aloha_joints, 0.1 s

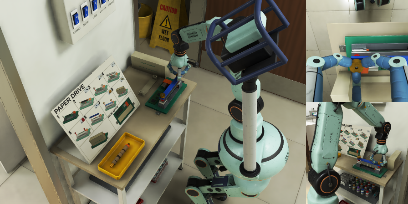R joints 27 -1 117 6 53 -79, 327 -165 83, 0 0 -100, 66 76 0, 21, tips 0 -19 132, 15 9 132, -16 8 132. Torso joints 143. Base. Camera -7 1120 1272, 24 -65 -72, -94 -34 0
[0.474, -0.014, 2.047, 0.109, 0.931, -1.387, 0.14, 0.000, -0.019, 0.132, 0.015, 0.009, 0.132, -0.016, 0.008, 0.132, 0.143, 0.000, 0.000, 0.000]

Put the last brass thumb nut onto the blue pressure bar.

[0.477, -0.015, 2.048, 0.111, 0.933, -0.894, 0.04, 0.000, -0.013, 0.128, 0.005, 0.005, 0.126, -0.006, 0.003, 0.126, 0.143, 0.000, 0.000, 0.000]
